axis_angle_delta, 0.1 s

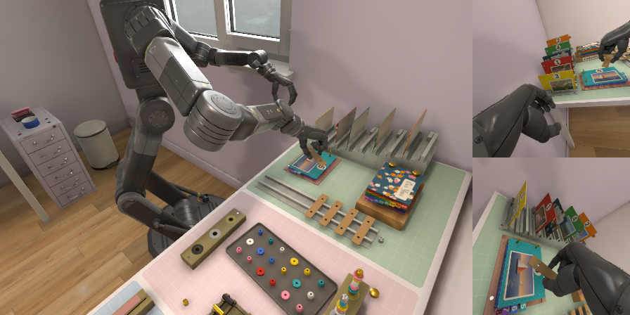R 448 -368 82, 17 -14 -98, 99 2 17, 9, tips 15 29 125, 15 64 125, 6 43 72, -10 40 64, -22 39 58. L 491 -41 116, -6 -37 -93, -80 58 -18, 31, tips 15 -24 124, 21 -70 125, 4 -69 125, -12 -70 122, -28 -72 109. Base. Camera 1 -998 644, 21 77 -60, 95 -31 -7

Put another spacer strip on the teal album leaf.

right position: 2.4 2.7 0.2; rotation: 0.00 -0.14 0.99 14.1; gripper: 0.6; thumb: 0.0 0.2 -0.1; index: 0.0 -0.1 0.0; middle: 0.0 0.0 0.0; ring: 0.0 0.0 0.0; little: 0.0 0.0 0.0
left position: 0.0 0.0 0.0; index: 0.0 0.0 0.0; middle: 0.0 0.0 0.0; little: 0.0 0.0 0.0
base: 0.0 0.0 0.0
